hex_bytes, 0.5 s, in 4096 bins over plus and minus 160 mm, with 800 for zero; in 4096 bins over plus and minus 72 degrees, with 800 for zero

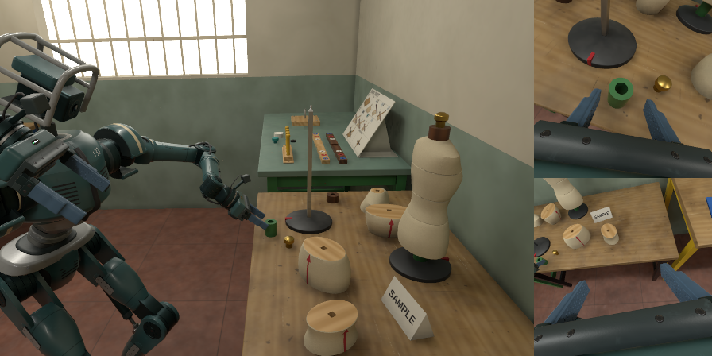R -285 234 530, 70 71 7, 11 0 -99, 110. L -29 591 1112, 76 65 10, 14 -1 -99, 66. Base. Camera 651, -1 37 93, 100 2 0

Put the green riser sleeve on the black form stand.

8008008008008008000007907BDA47800800800657800800800
